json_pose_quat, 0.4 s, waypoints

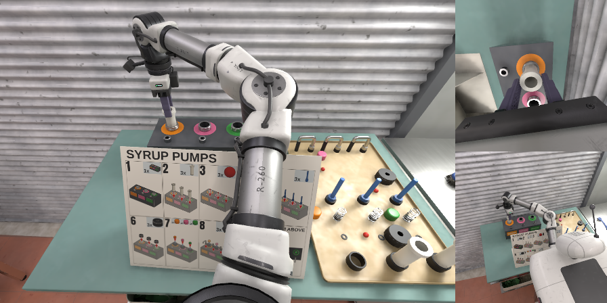R 821 199 205, 0 0 -100, 99 14 0, 41. Base. Camera 252 2 567, 72 2 -69, 2 -100 0
{"arm": {"position": [0.821, 0.199, 0.205], "rotation": [0.002, 0.655, 0.755, 0.001], "gripper": 0.041}, "base": [0.000, 0.000, 0.000]}

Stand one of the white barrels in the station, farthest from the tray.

{"arm": {"position": [0.821, 0.199, 0.160], "rotation": [0.002, 0.655, 0.755, 0.002], "gripper": 0.056}}
